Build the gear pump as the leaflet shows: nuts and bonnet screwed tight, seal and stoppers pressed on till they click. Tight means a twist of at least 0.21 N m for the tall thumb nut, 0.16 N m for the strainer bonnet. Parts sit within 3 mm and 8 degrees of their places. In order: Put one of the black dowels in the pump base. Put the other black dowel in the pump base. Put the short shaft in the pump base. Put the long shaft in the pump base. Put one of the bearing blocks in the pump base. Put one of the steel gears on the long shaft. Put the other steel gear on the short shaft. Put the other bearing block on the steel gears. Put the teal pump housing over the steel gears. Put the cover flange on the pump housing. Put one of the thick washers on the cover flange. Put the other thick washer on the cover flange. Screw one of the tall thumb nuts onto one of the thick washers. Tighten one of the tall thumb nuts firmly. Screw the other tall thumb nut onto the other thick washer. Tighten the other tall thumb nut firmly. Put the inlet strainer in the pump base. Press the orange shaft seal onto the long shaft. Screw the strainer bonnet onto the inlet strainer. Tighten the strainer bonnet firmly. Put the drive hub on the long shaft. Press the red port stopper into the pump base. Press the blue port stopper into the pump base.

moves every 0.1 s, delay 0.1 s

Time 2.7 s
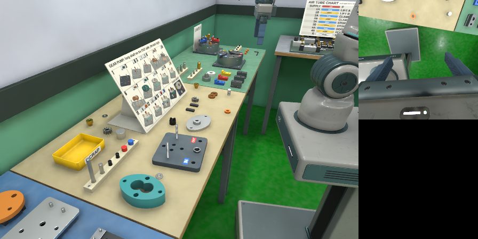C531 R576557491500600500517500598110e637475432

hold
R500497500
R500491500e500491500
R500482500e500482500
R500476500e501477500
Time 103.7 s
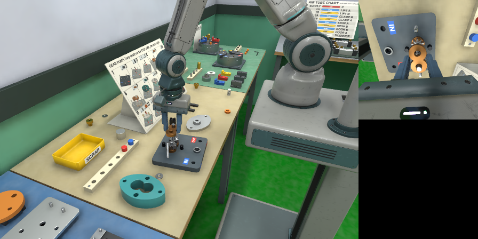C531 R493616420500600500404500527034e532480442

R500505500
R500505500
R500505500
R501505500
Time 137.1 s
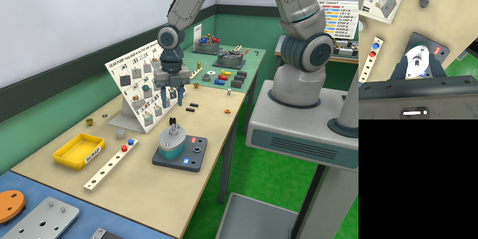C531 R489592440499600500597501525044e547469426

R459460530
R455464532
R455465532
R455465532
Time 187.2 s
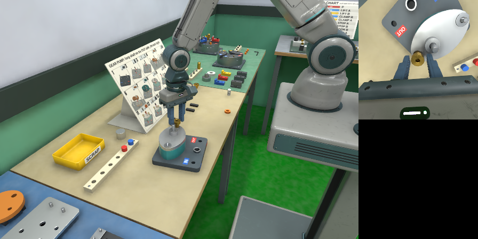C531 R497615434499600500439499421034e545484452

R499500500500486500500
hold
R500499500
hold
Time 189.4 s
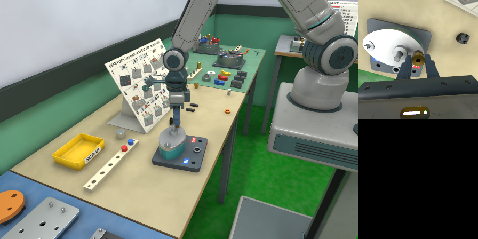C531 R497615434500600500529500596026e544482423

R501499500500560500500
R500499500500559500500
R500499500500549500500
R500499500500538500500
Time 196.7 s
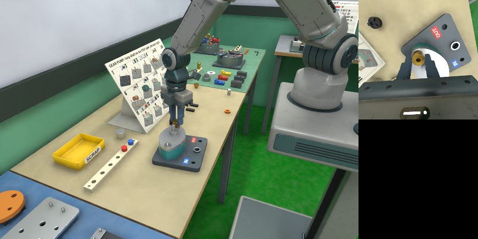C531 R497615434500600500576500435026e543489400

hold
hold
R500500500500507500500
R500500500500514500500
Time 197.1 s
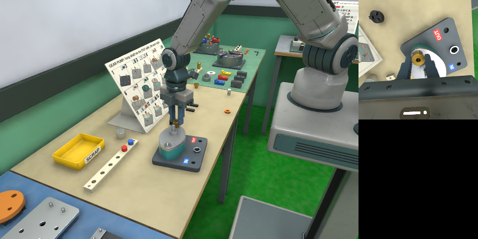C531 R497615434500600500576500435026e543489400

R500500500500512500500
hold
hold
R501500500500502500515
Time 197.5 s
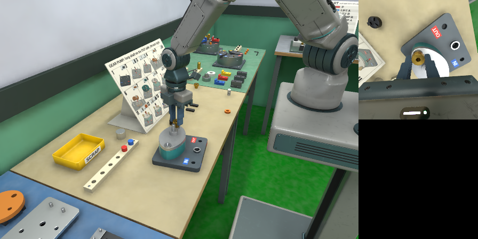C531 R497615434500600500568500427026e543490399

R501500500500502500507
hold
hold
R500498501500500500500
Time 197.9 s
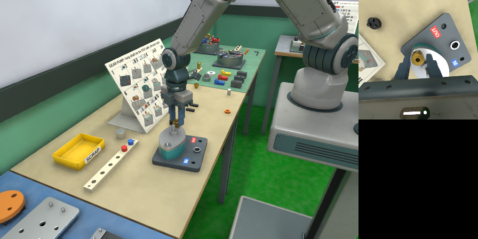C531 R497615434500600500567500426033e543490399

R500490502
R501482506500498500500
R505482523500491500500
R509488543500484500513
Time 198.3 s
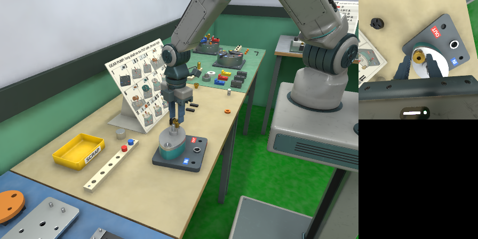C531 R497610436500600500569500428033e545486401

R511497559500477500500
R512503564500471500500
R513506566500468500500
R513506566500466500500e492503553
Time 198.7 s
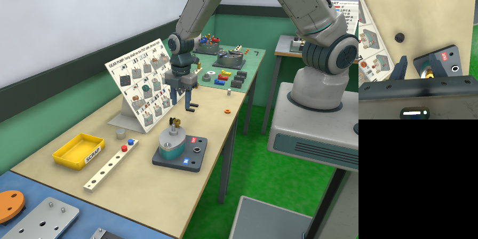C531 R503610463500600500592500462046e542484422

R514507567500464500500
R514507566500462500500
R513507566500462500500
R513507566501462500500
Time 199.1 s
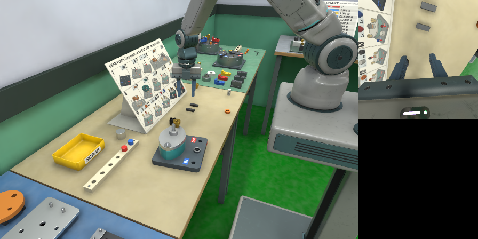C531 R509613491500600499599500515046e542486446

R513507566501461500500
R513506566500462500500
R514507567500463500500
R513507567500464500500
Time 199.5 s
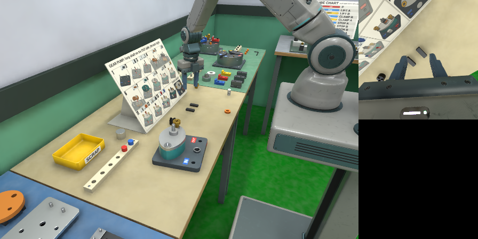C531 R514615516500600499581500559046e546492468

R513507566500466500500e513523547
R513507565500469501500e514525544
R512509560501474501500
R511511553501479500500
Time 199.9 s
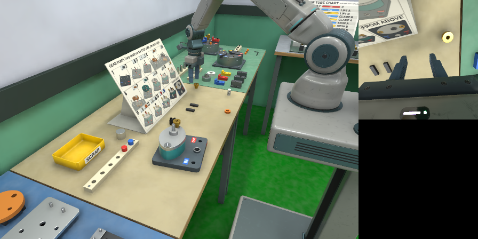C531 R520619546500600499541501591046e552503487

R507514534501487500500
R503515517500494500500
R500510505
hold
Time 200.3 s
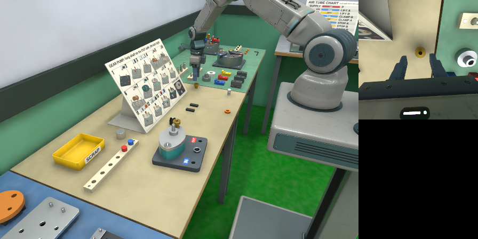C531 R522624556500600499529501596046e554511495

R500500499501500501500
hold
R500500500500500500500
hold
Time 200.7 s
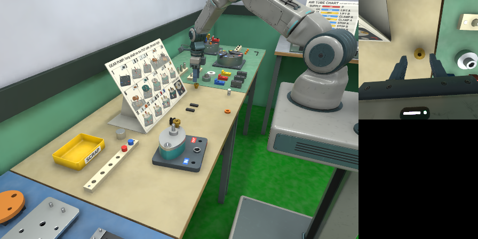C531 R522624556499600500529500596046e554510495

hold
R501504501500495500500
R502509501500489500500
R502514501500485500500
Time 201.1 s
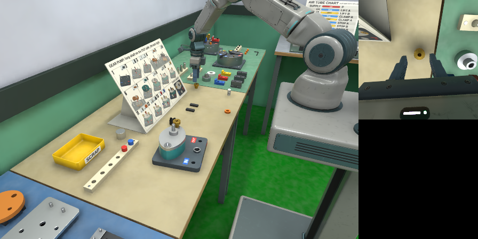C531 R522626556500600500522500598046e554512496

R501516501500484500500
R501514500500490500500
R500510500
hold
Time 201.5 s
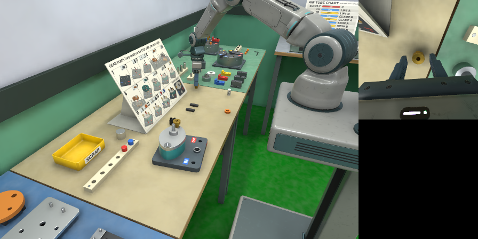C531 R523632557500600500507500600046e555515498

hold
hold
R500500500500500500486
hold
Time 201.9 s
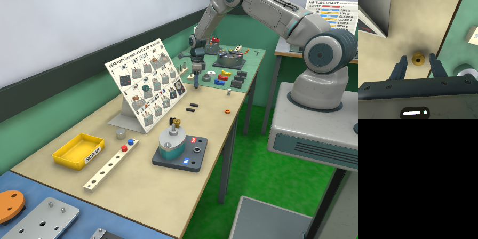C531 R523632557500600500507500600041e555515498

hold
hold
R500500500500500500485
hold
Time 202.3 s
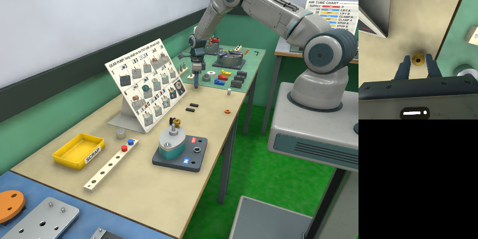C531 R522632557500600500507500600026e555515498

hold
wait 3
R501491500
R500481498500499500500
R498471491501496500500
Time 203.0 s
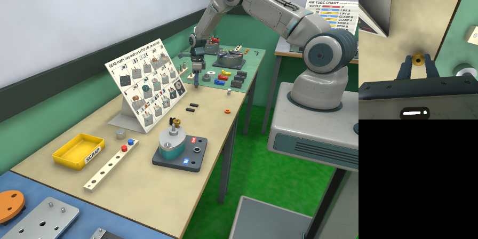C531 R523627556500600500506500600026e555513497

R496469479500492500500
R491474461500484500500
R488483445500476500500
R487488438500470500500
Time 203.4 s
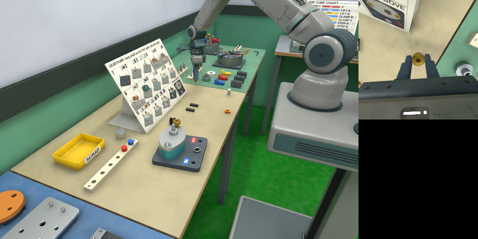C531 R518618538499600501479499598026e556499489

R487489437499467500500
R487490437499465499500
R486491437500464499500
R486491437500462500500
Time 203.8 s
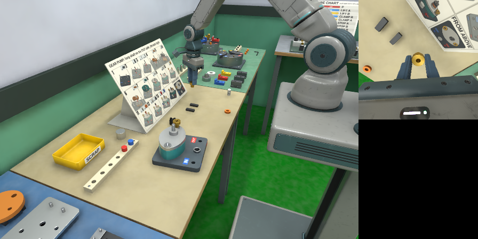C531 R513614515500600500439499579026e557488477

R487490437500461500500e500482474
R487490438500460500500e500484474
R486490437500459500500e500486475
R487490437499459500500
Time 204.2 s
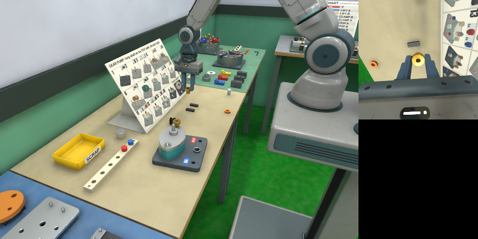C531 R507609485499600500403499524026e557481466

R487490437499459499500
R487490437500459499500
R486490437500460500500
R487491437500461500500
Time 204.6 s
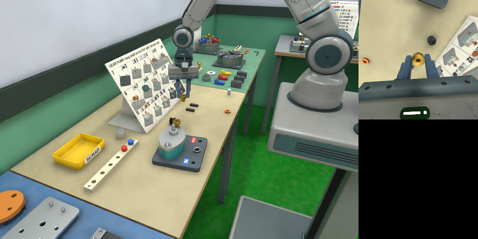C531 R502606462500600500404500473026e556477458

R487491438499461500500
R487492438499462500500
R486494437499464500500
R487499437500466500500e484506478
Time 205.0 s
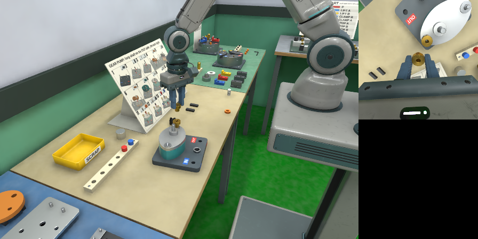C531 R496602436500600500433500426026e552477450

R487504438500469500500e481510476
R488509443500473500500
R490513452499479500500
R493514467499486501500
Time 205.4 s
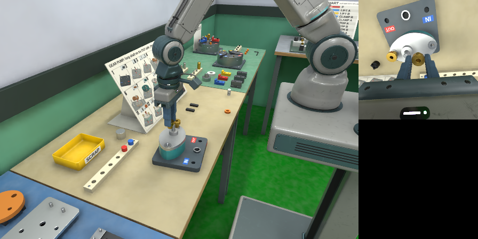C531 R491606412500600500467500406026e544483441

R496512480500492501500
R498506491
hold
hold
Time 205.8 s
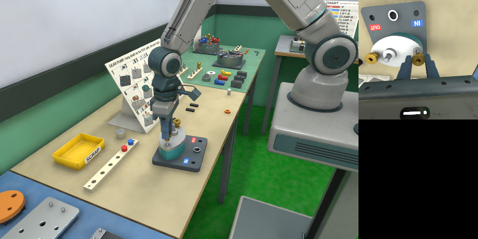C531 R490609406500600500474500404026e541486439

R501500501
hold
hold
R500501500
R501503500
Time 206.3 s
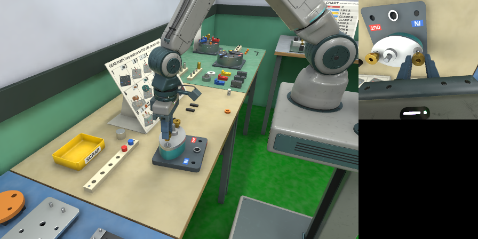C531 R490609407500600500473500404026e541486439

R501505500
R501505501
R500505501
R500505500
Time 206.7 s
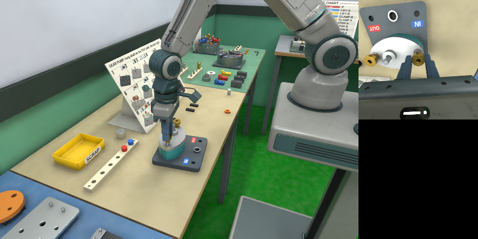C531 R490612407500600500473500404026e540487438

R500505500
R500505500
hold
R501502500
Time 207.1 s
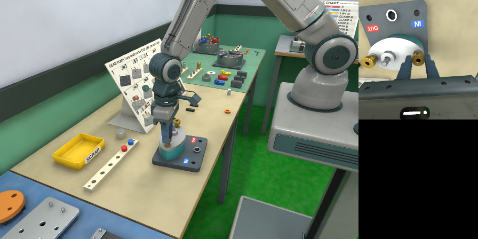C531 R490613407499600500474500404026e539488438

hold
hold
R501501500499509499500
R501501500499520499500
R501501500500536500500
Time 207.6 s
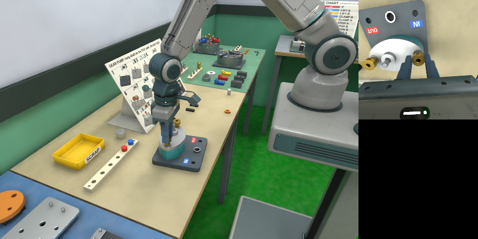C531 R490613407500600499456499410026e539487437

R501501500500550500500
R501501500500558500500
R501501500500559500500
R501501501500559500500
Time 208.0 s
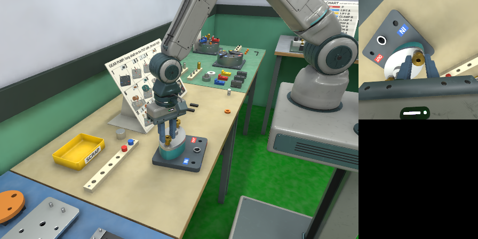C531 R490613407499600499404499471026e540485429

R501501501500559499500
R502501501500560499500e504498475
R502501501500560500500
R502501501500559499500
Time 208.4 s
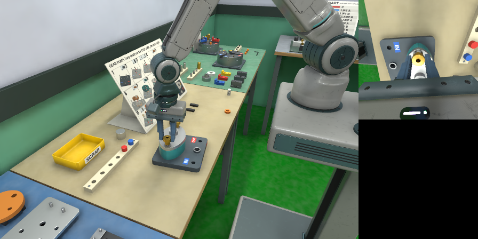C531 R490613407499600499415500553026e542484419

R502501501500559499500
R502501501500559499500
R503501501500560499500
R503501501500560499500
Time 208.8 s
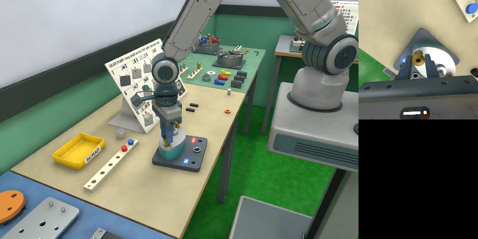C531 R490614407499600500485500599026e544485410

R503501501500559499500
R503501500500559499500
R503501500499559499500e504506475
R503501500499559500500
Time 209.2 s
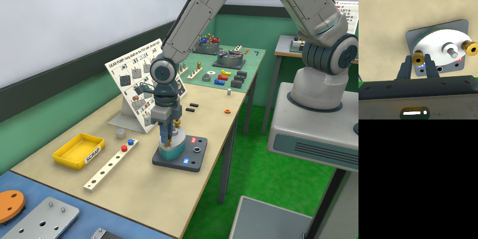C531 R490614407500600500555500583026e545486401

R503501500500559500500
R502501500500560499500
R502501500499560499500
R502501500500559500500
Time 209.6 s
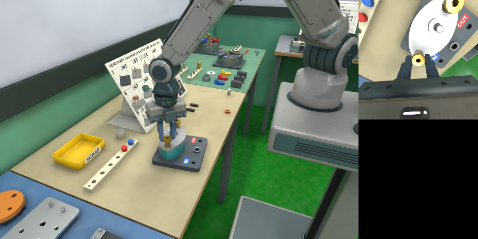C531 R490614407500600500599500513026e547489392

R502501500500559500500
R502501500500559500500
R501501500500559500500
R501501500500560500500e505516476
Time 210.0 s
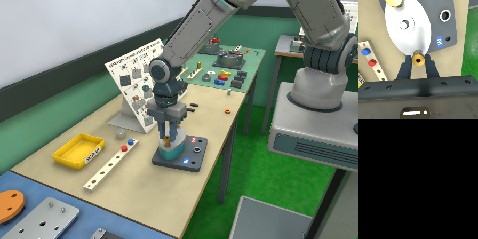C531 R490614407500600500575500434026e549494383

R501501500500560500500
R501501500500559500500
R501501500500556500500
R501501500500544500500
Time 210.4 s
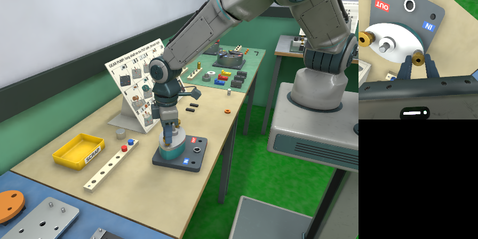C531 R490614407500600500501500400026e551500374

R501501501500528500515
R501501501500506500508e500504496
R501501501500486500500
R501501501500465500500
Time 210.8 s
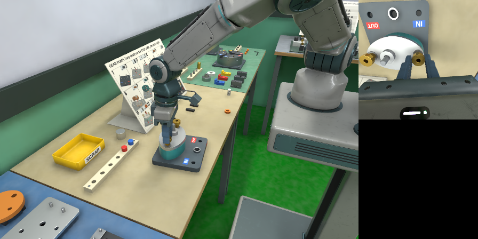C531 R490614407499600500492500400026e551501372

R501501501500449499500
R500500500500441499500
R499499500500440500500e496486519
R500499500500440500500
